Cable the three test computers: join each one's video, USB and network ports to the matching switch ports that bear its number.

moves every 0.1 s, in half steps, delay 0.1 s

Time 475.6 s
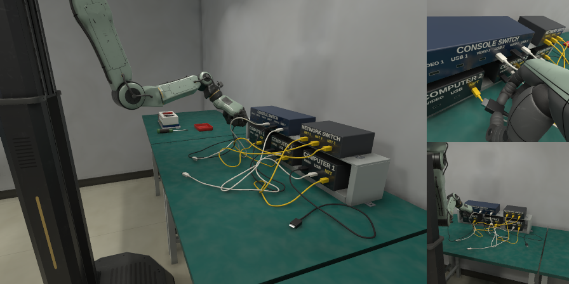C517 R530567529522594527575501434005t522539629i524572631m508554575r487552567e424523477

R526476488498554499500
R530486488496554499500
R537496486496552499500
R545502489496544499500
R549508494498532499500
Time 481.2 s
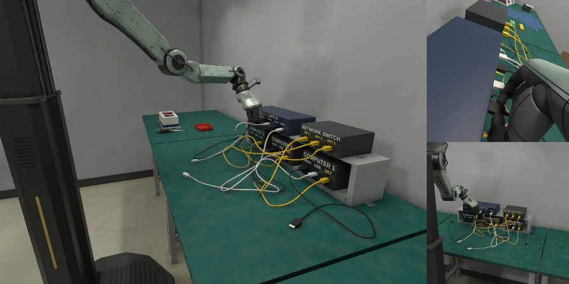C517 R555565528527596505514502401004t520540628i524572631m508554576r486552567e463495505

R522498504
R521498506
R521500508
R522498510
hold
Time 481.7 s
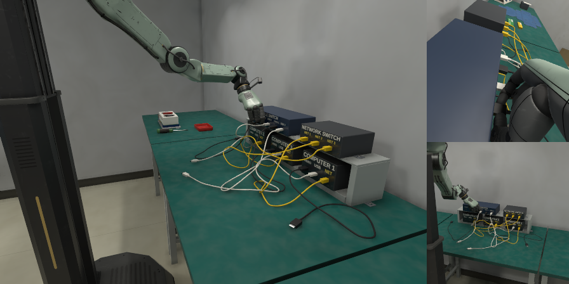C517 R556565528528596505512502401003t517541628i524572631m508554576r486552567e465493506

R522498510
hold
hold
R512498507500496500500t505513494i503486493
R503500503496494499500t500499500i500499500
R499500502494492500500i500501500
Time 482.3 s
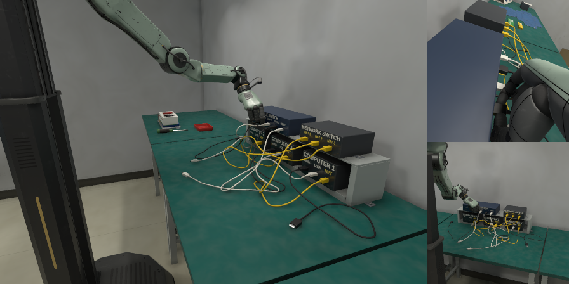C517 R556565528529596505513502401004t516541628i524572631m508554576r486552567e465493506

R499500502491490501500t500499500
hold
Rt500499500i500500499
R500502500t500495501i499504499m500500501r500500501
Rt503495500m500499506r500498506
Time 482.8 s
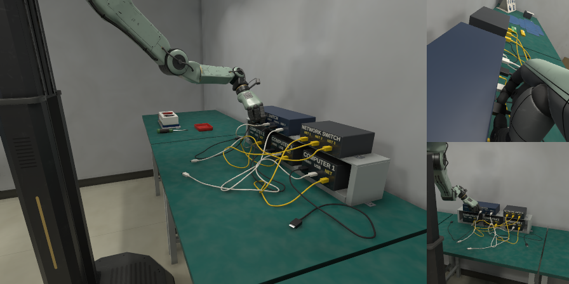C517 R556564528529596502517497402007t516538628i523575631m508554576r487551567e463495506

Rt505497500i500504499m500499507r500497508
Rm500500507r500498508
R499498496t503500501i500503500m500500507r500499506
R490482492m499499506r500500504
R476466489500500500500
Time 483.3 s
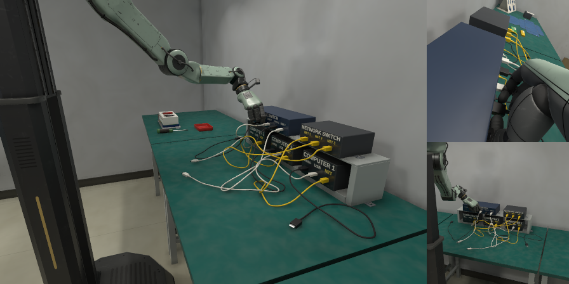C517 R556564528528596502518497402013t522534629i523579630m508553586r487548578e463495506

R466462489501496498500i500499501
R457466489501492498500m500500501
R453468489500492500500i500498500
R451476493500484500500
R450490497501470498500
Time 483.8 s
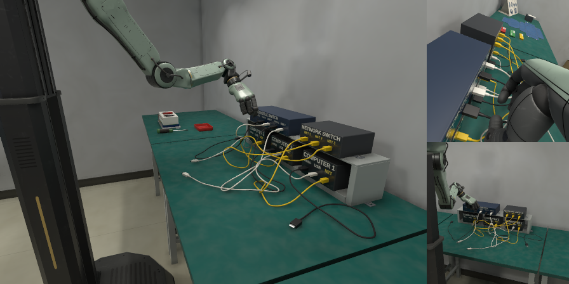C517 R545554525529596505523498403012t522534629i523579631m508552589r487549579e451507499

R447502500503458499500
R445506503504450499500
R449510505504448499500
R451510506505448498500
R451510506505448498500
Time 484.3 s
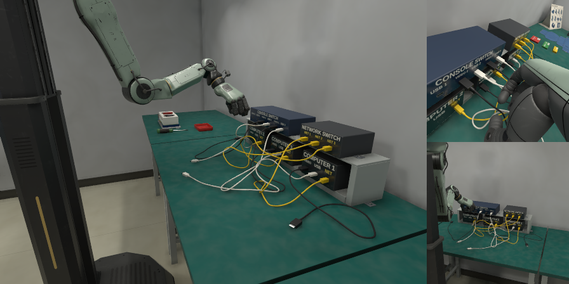C517 R531555526525595519562500422012t522534629i523578631m508552589r487549579e431520485

R451512506504448499500
R451512506504448501500
R452512504506448502500
R453512500506448502500
R453516494504448501500
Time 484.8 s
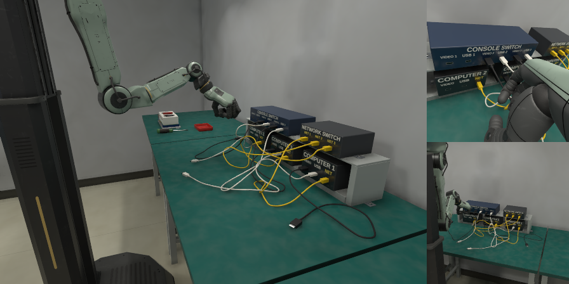C517 R516558528511594532592503462012t522534629i523578631m508552589r487549579e414526469

R454520485504448501500
R458526476504450501500
R460530468502452501500
R462530463500454500500
R461530460500454500500
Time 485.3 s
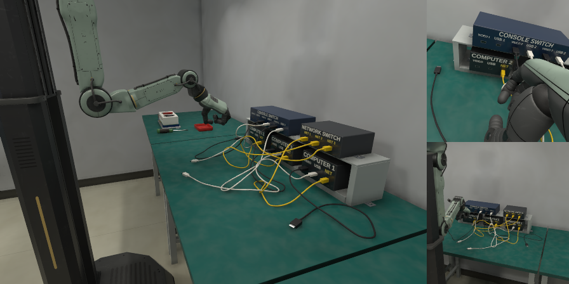C517 R503564522493593535599504510012t522534629i523578631m508552589r487549579e401527460

R461532462500454500500
R461532462500454500500
R459534460499452502500
R458534457499448502500
R458538457500448500500
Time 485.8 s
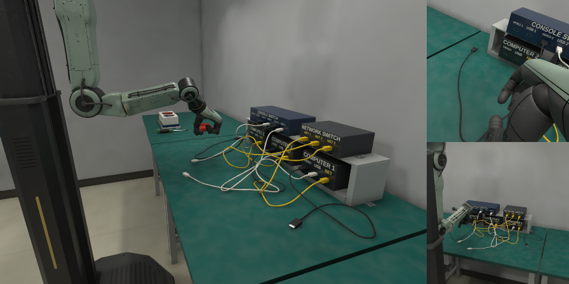C517 R491573511479593529585503552012t522534629i523578631m508552589r487549579e396526460

R459544455500448500500
R470550459499454502500
R491556467499470502500
R506556477497486501500
R512546485
